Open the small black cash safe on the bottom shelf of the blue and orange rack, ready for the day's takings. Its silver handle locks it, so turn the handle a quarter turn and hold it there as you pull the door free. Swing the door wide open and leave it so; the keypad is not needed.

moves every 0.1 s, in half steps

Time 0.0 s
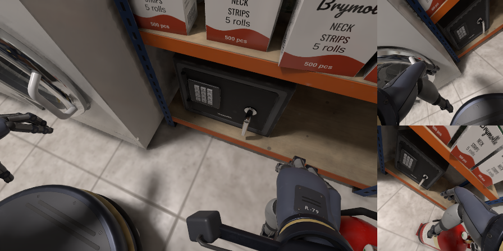C562 R525594261500600500541500591096t515488623i521606624m504606625r487607622l472604602e496532162 L403593286500600500459500409096t515512623i521394624m504394625r487393622l472396602e324575234

hold
R500504500 L500504500
R500514500e500514500 L500514500e500514500
R500528500e500530500 L500530500e500532500
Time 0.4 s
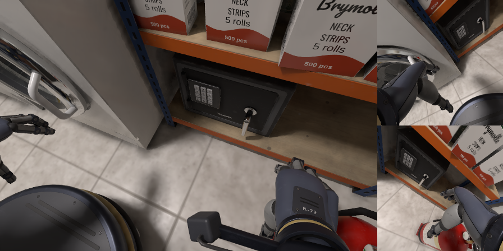C562 R525596261500600500541500591096t515488623i521606624m504606625r487607622l472604602e496533162 L403596286500600500459500409096t515512623i521394624m504394625r487393622l472396602e324576234

R500542500e500542500 L500542500e500542500
R500550500e499546502 L500550500e496542499
R500550500e499546502 L500550500e496540499
R500542500e500542500 L500544500e498540499
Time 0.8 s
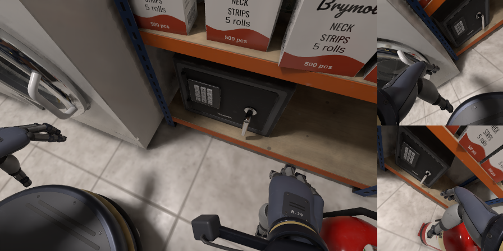C562 R525607261500600500541500591096t515488623i521606624m504606625r487607622l472604602e495543162 L403606286500600500459500409096t515512623i521394624m504394625r487393622l472396602e324585234

R500540500e500540500 L500540500e500540500
R500538500e500540500 L500538500e500540500
R500538500e500540500 L500538500e500540500
R500540500e500540500 L500540500e500540500
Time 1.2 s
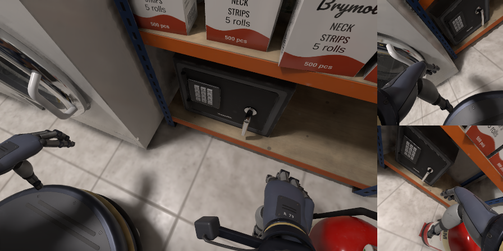C562 R525616261500600500541500591096t515488623i521606624m504606625r487607622l472604602e495551162 L403615286500600500459500409096t515512623i521394624m504394625r487393622l472396602e324594233

R500540500e500540500 L500538500e500540500
R500538500e500538500 L497538500e500540500
R500536500e501538498 L500536500e500540500
R499530502e501536498 L500530500e504540501
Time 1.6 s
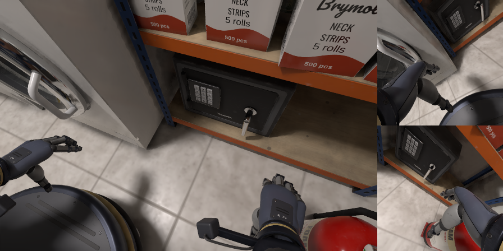C562 R525624261500600500541500591096t515488623i521606624m504606625r487607622l472604602e496560162 L403623286500600500459500409096t515512623i521394624m504394625r487393622l472396602e324603233

R499518502e501524498 L500518500e507530500
R500504500
L500500500
hold
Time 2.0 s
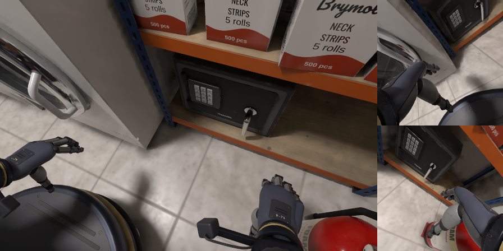C562 R525625261500600500541500591096t515488623i521606624m504606625r487607622l472604602e496563162 L403624286500600500459500409096t515512623i521394624m504394625r487393622l472396602e324607233

hold
hold
R498510516506512502500t500508501i500492501m500492500r500492500l500494503
R496520535514524505500t500512501i500488501m500488500r500488500l500491505
R495526546520532507500t500511501i500487501m500488500r500488500
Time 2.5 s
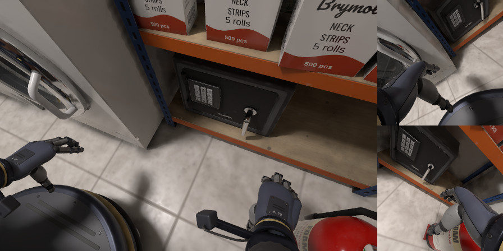C562 R525627265498600505549497587088t515495624i521598626m504599625r488599622l472599605e493569164 L403625286500600500459500409096t515512623i521394624m504394625r487393622l472396602e324607234

R494528551522538507500t500512500i500489500m500488500r500488500l501494503
R493528552522540507500t500512500i500489500m500488500r500488500l501492503
R493528552522538507500t500512500i500489500m500488500r500488500l501490502
R493530552521538509500t500502500i500499500m500496500r500494500l500492501
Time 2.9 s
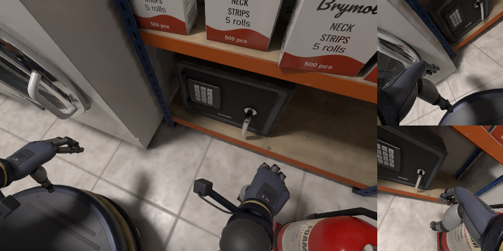C562 R523633277496597522572487568060t515509624i521584626m504584625r488584622l473589609e480588173 L403624286500600500459500409096t515512623i521394624m504394625r487393622l472396602e324607234

R494530551521538509500t500511500i500495500m500497500r500495500l500493500
R495528549521538506500t500502500m500497500r500497500l500498500
R495528549521540506500t500503500m500495500r500496500l500496500
R495530549522540507500t500505500i500497500m500498500
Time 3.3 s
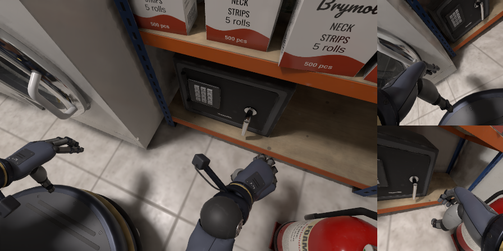C562 R522639288499592538589484542050t515514625i521579626m504580625r488579622l473583609e463603188 L403625286500600500459500409096t515512623i521394624m504394625r487393622l472396602e324607234

R495532549522538507500t501521496i500490498m500495499
R495534549521538509500t500504500i500497500m500498500e437524576
R497534550521540509500t500495500i500501500m500499500e455514569
R500532550521540506500e462508569
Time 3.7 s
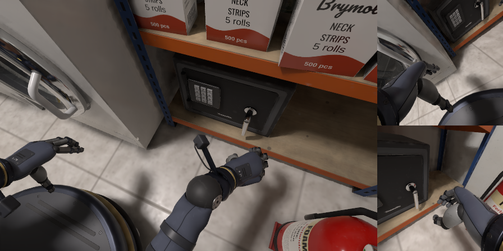C562 R522646300506585552598486512038t515522624i521575625m504577625r488578622l473580609e449609204 L403625286500600500459500409096t515512623i521394624m504394625r487393622l472396602e324607234

R498534549521538506500e465502572
R498536549522538507500e473498572
R501536548521538509500e483494572
R503534545520536507500e498490566
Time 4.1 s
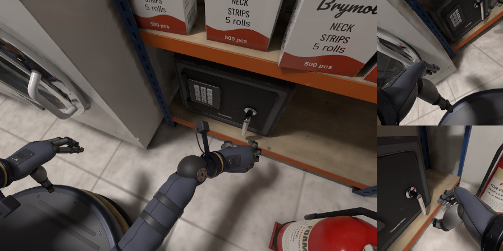C562 R522654311518577562598492482046t515516624i521577625m504577625r488578622l473580609e444608220 L403625286500600500459500409096t515512623i521394624m504394625r487393622l472396602e324607234

R505532539518534506500e513486555
R506530532516528505500e520486546
R507522523512522504500e523488535
R506512512506514502500e515492519
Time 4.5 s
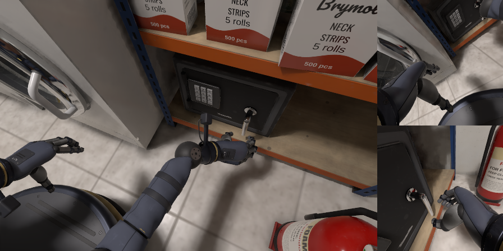C562 R524660319528570566592499461046t515516624i521577625m504577625r488578622l473580609e447605230 L403625286500600500459500409096t515512623i521394624m504394625r487393622l472396602e324607234

hold
hold
hold
R508514513t500505500i500495500m500495500r500495500l500495500
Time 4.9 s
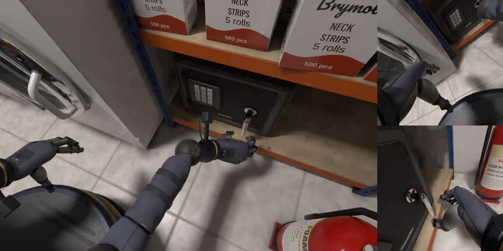C562 R524660319530569565591500459046t515516624i521577625m504577625r488578622l473580609e448605231 L403625286500600500459500409096t515512623i521394624m504394625r487393622l472396602e324607234

R517530528
R519532532i500495500m500495500r500495500l500495500
R518528526t500504500i500495500m500495500r500495500l500495500
R513520520502500501500i500495500m500495500r500495500l500495500
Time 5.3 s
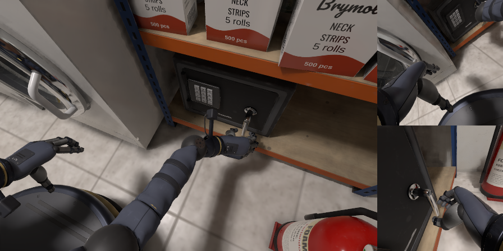C562 R528666325530569566591500459035t515521624i521571625m504571625r488572622l473574609e455600241 L403625286500600500459500409096t515512623i521394624m504394625r487393622l472396602e324607234

R508514513t500503500i500495500m500495500r500495500l500495500
R504508505499500502500t500504500i500495500m500495500r500495500l500495500
R503502502i500495500m500495500r500495500l500495500
Rt500504500i500495500m500495500r500495500l500495500
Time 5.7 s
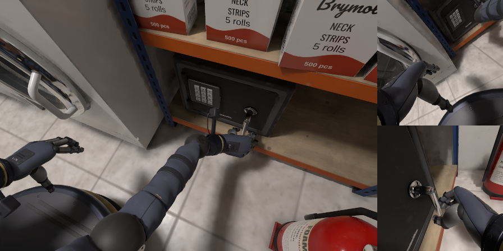C562 R529669327529570566591500459024t515525624i521565625m504565625r488565622l472568609e458597245 L403625286500600500459500409096t515512623i521394624m504394625r487393622l472396602e324607234

Rt500504500i500495500m500495500r500495500l500495500
Rt500504500i500495500m500495500r500495500l500495500
Rt500504500i500495500m500495500r500494500l500495500
Rt500504500i500495500m500495500r500494500l500495500
